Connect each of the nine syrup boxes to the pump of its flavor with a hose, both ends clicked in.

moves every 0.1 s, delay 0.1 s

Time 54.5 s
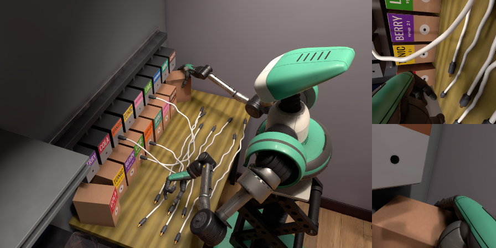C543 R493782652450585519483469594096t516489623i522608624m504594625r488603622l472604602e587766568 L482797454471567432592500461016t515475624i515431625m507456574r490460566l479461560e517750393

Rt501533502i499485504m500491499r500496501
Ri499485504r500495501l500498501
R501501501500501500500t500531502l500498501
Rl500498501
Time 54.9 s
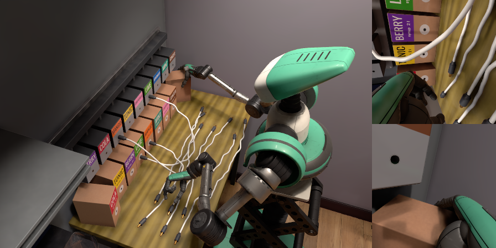C543 R493782652450585519483469594093t516492624i522606624m504594625r488601622l472601604e587766568 L482797454471567432592500461016t515475624i515431625m507456574r490460566l479461560e517750393

Rt499532502l500499501
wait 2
Rl501501499
hold
Rt498531502m500491500l500503498
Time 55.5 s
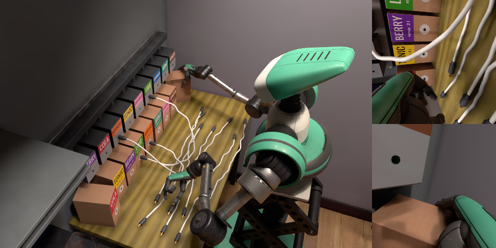C543 R493782652450585519484469594093t517492624i522606624m504594625r488600622l472600604e587766568 L482797454471567432592500461016t515475624i515431625m507456574r490460566l479461560e517750393

hold
Rl500495503
R501501500500501500500t497531502l500501500
R500501498500504500500
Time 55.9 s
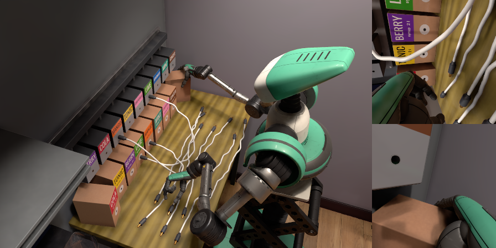C543 R493782652450585519484469594092t517492624i522606624m504593625r488600622l472600605e587766568 L482797454471567432592500461016t515475624i515431625m507456574r490460566l479461560e517750393

R500501495500507500500l500499500
R499501491500510500500l500499501
R497501488500511500500r500496501l500501500
R496501486500512500500l500503498
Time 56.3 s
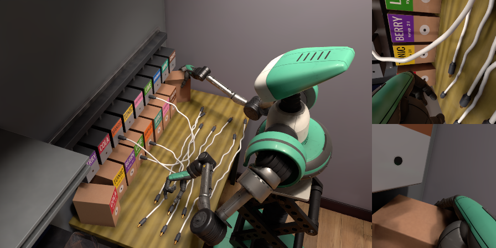C543 R493782650453585524493469595093t515492624i522606624m504594626r488601622l472601604e585767565 L482797454471567432592500460016t515475624i515431625m507456574r490460566l479461560e517750393

R495501486500513500500t500531502l501500500
R495501486500513500500l500497501
R495501487501513500500e489499492
R495501487501512500500l500501500e493497498
